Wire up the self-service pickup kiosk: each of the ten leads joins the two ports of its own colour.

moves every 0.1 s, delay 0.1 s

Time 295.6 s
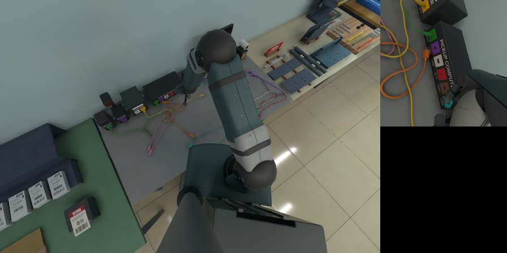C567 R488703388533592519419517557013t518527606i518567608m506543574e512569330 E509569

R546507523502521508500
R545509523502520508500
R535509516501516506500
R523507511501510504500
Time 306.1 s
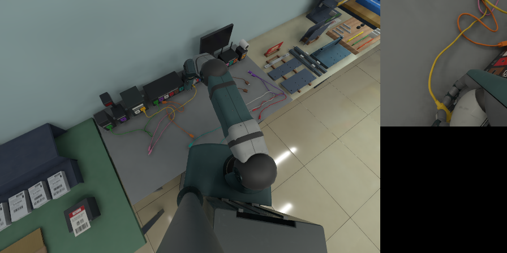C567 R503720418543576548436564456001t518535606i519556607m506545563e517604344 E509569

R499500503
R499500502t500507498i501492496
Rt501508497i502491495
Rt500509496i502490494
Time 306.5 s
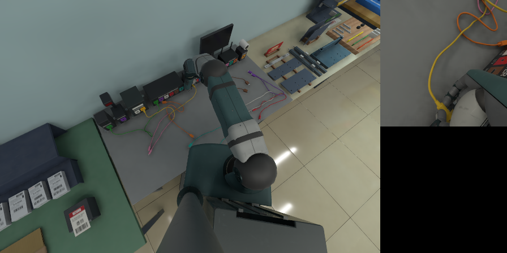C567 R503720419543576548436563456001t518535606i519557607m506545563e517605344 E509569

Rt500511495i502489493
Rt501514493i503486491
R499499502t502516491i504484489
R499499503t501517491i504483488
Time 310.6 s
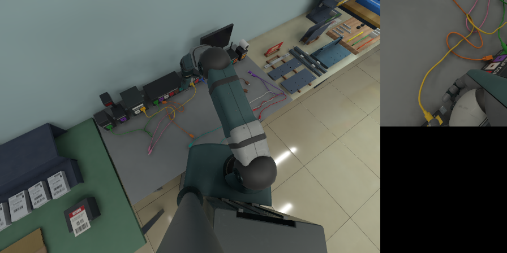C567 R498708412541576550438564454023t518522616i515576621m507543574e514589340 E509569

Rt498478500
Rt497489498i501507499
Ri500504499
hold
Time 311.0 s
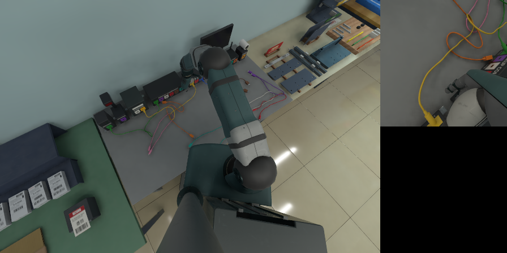C567 R498708412541576550438564454071t516488623i515605624m507543574e514589340 E509569

hold
R510496492499508501500t500511501i500489501
R520491484498516501500i500489502
R526488479498522502500t500514501i500486501
R527489478498523502500t500512500i500488500
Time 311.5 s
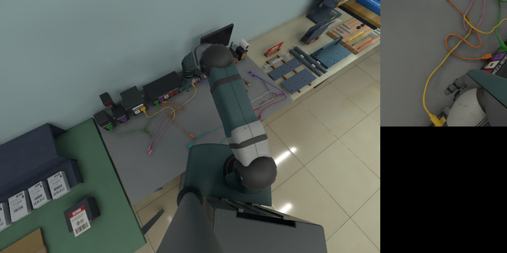C567 R502706408546577544433563461058t516496624i515596625m507543574e516585339 E509569

R528489478498524502500t500513500i500489500
R529489478498525502500t500512500i500489500
R531489478498527502500t500512500i500488500
R532490477498527502500t500510500i500489500
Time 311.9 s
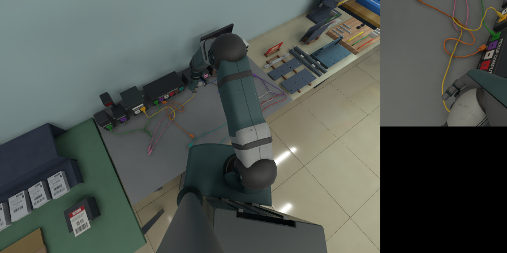C567 R514702399555579525422560484037t516511624i515582626m507543574e522576337 E509569

R532492477498528502500t500508500i500494500
R531494477498528502500t500500499i500496499
R531495477498528502500t500511498i501485497m500500498
R532496477498527501500t500502499i500496499m499500500
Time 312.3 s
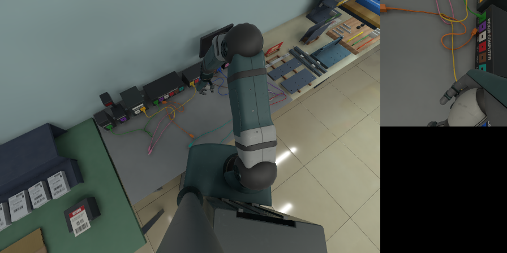C567 R527698388558581501420558515022t515521624i515572625m507543574e529568335 E509569

R531497478498527501500t500511498i501490498m500500498
R530498479498527501500t499497501i499507501m500500501
R525499483498523501500
R520499487499518501500
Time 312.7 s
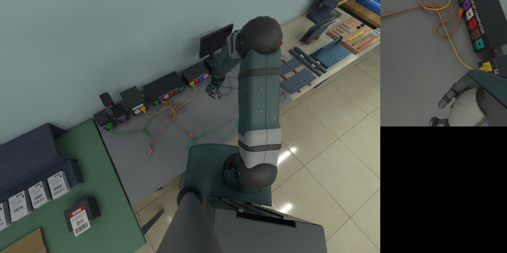C567 R539697378552582477430557543010t515528623i516563624m506543573e537563333 E509569

R511499493500510500500i500503501
R507500495500506500500
R513501490499512500500
R524500484499522501500t501500500
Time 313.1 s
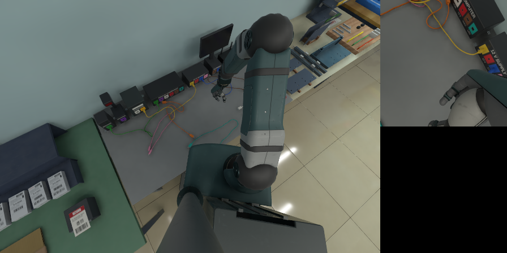C567 R544697374547582468438556554019t515523624i515570625m506543574e541562332 E509569

R530500480499527501500
R531499479499528501500
R530500479498528501500
R530500479499528501500
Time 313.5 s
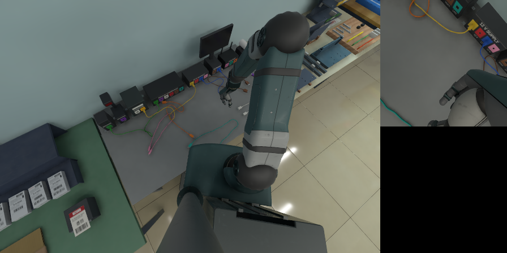C567 R554697366531582453460557572019t515523624i515571626m506543574e549560330 E509569

R530500479499528501500
R529500478499528501500
R528500478499528501500
R528500479499528501500
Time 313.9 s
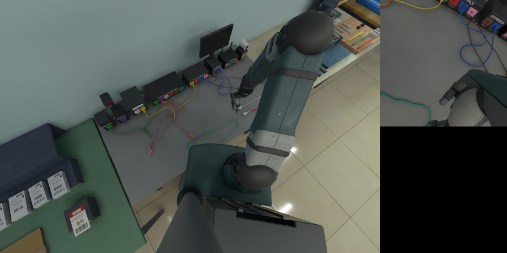C567 R564697357511582444487557581019t515523624i515571626m506543574e559558327 E509569

R528500479499528501500
R528500479499527501500
R527500479499526501500
R526500480499526501500
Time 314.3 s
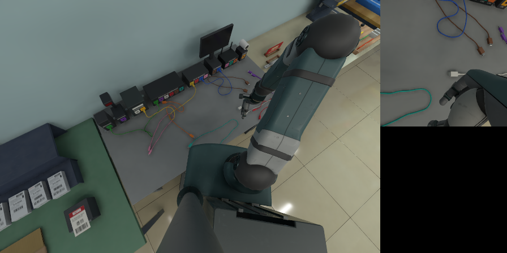C567 R575697349487581443518559579019t515523624i515571626m506543574e568556322 E509569

R524500480500525500500
R524500481500525500500
R523500480499525501500
R521500481499523501500
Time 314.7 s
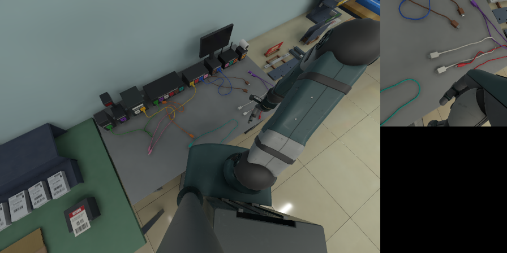C567 R586697340464581453548559564019t515523624i515571626m506543574e576555317 E509569

R514500488500514500500
R505500496500505500500
hold
hold
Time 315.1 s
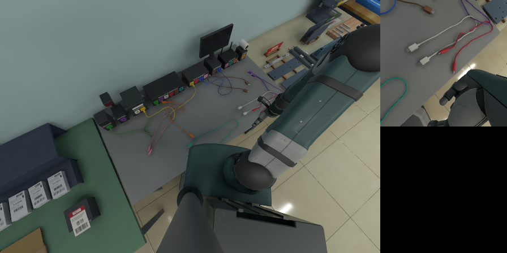C567 R591697335454580461561560552019t515523624i515571626m506543574e581555313 E509569

R500500500500500500500 B500500501
B504500506
B510500517
B517501532
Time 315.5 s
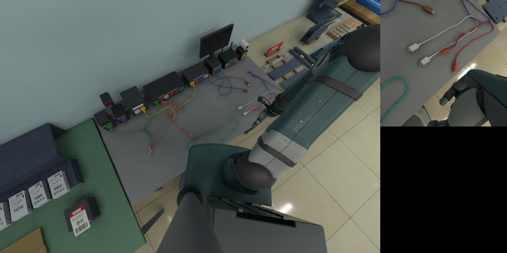C567 R591697335454580461561560552019t515523624i515571626m506543574e581555314 E509569

B524501547
R499500501 B530502558
R499500501 B535502568
B539503576
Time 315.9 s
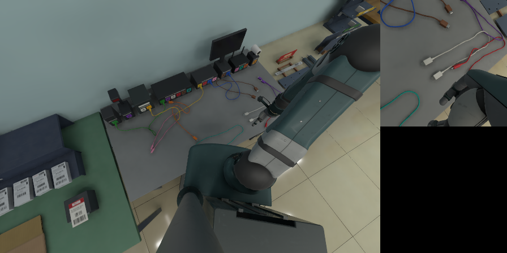C567 R591697335454580461561560552019t515523624i515571626m506543574e581555314 E509569

R499500501 B543504581
B544504583
B545504583
B544504581
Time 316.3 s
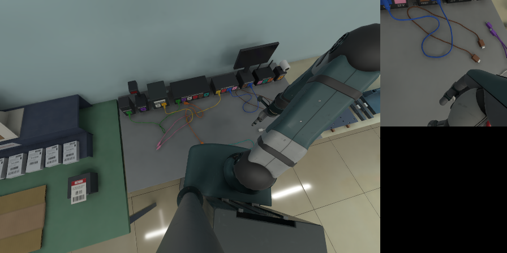C567 R591697335454580461561560552019t515523624i515571626m506543574e581555313 E509569

B543504578
B539503570
B535503562
B529502553
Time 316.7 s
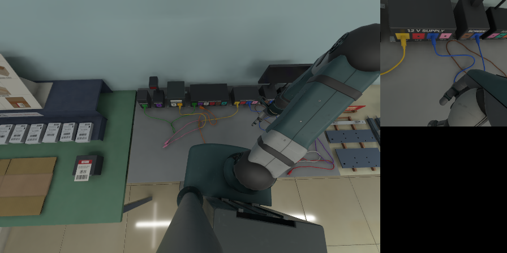C567 R591697335454580461561560552019t515523624i515571626m506543574e581555313 E509569

B523502541
B516502527
R501500498 B509501515
hold
